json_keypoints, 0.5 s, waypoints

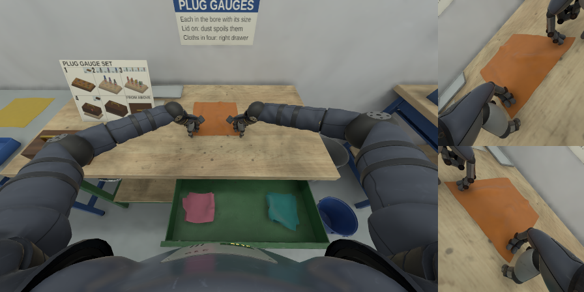R 619 -103 918, -11 -4 -99, 95 30 -11, 31, tips 15 24 124, 24 70 125, 6 69 125, -10 40 66, -21 39 60. L 617 133 918, -12 3 -99, -95 28 12, 31, tips 15 -24 124, 24 -70 125, 6 -70 125, -10 -40 66, -21 -39 60. Base. Head 0 54. Camera 122 0 1493, 58 0 -81, 0 -100 0
{"right": {"points": [632.5, -98.9, 1037.0, 595.3, -110.7, 920.7, 643.4, -95.4, 914.9], "thumb": [14.6, 23.9, 124.4], "index": [23.9, 70.2, 125.1], "middle": [6.0, 69.3, 125.5], "ring": [-9.8, 40.4, 66.0], "little": [-21.5, 38.9, 59.6]}, "left": {"points": [630.6, 128.6, 1037.2, 592.4, 139.8, 921.1, 641.1, 125.3, 915.0], "thumb": [15.2, -24.0, 124.0], "index": [23.9, -70.1, 125.4], "middle": [6.3, -70.1, 125.2], "ring": [-10.0, -40.0, 66.5], "little": [-21.4, -39.1, 60.1]}, "base": [0.0, 0.0, 0.000], "head": [0.002, 0.949]}

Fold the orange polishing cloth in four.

{"right": {"points": [637.2, -99.6, 1033.7, 598.9, -111.9, 917.8, 647.9, -96.3, 911.5], "thumb": [14.8, 23.7, 124.4], "index": [24.0, 69.5, 125.2], "middle": [7.0, 70.5, 125.6], "ring": [-9.8, 40.5, 65.5], "little": [-21.3, 38.9, 59.7]}, "left": {"points": [636.0, 128.4, 1035.2, 596.9, 140.1, 919.3, 646.3, 125.4, 912.9], "thumb": [15.1, -24.0, 123.8], "index": [23.6, -71.5, 126.1], "middle": [6.3, -70.5, 125.4], "ring": [-10.0, -40.0, 66.6], "little": [-21.0, -39.0, 59.4]}, "base": [-4.9, 0.0, -0.001]}
